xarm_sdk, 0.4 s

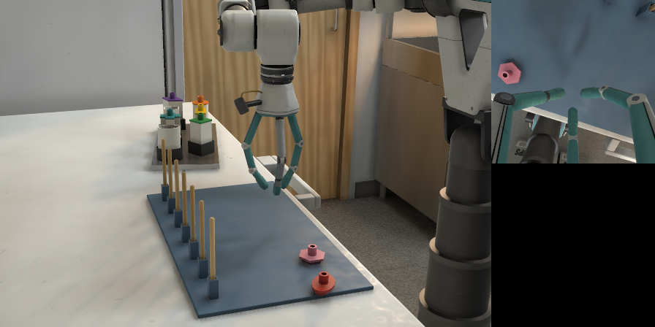R 444 -32 965, 0 -1 -100, -23 -97 1, 26, tips 0 -20 200, 17 9 199, -17 9 200. Base. Camera 903 1022 1425, -33 -88 -34, -94 35 0
arm.set_servo_cartesian([443.6, -32.2, 965.0, 179.7, 0.1, -13.0])
arm.set_gripper_position(128)
arm.move_thumb(0.0, -20.1, 199.6)
arm.move_index(16.5, 9.4, 199.2)
arm.move_middle(-17.3, 9.4, 199.5)
base.move(0.0, 0.0, 0.0)

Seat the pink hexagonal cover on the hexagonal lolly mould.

arm.set_servo_cartesian([429.1, 81.6, 944.7, 180.1, 0.1, -13.4])
arm.move_thumb(0.0, -19.5, 199.7)
arm.move_index(16.9, 9.5, 199.3)
arm.move_middle(-17.7, 9.5, 199.6)
base.move(0.0, 0.1, 0.0)
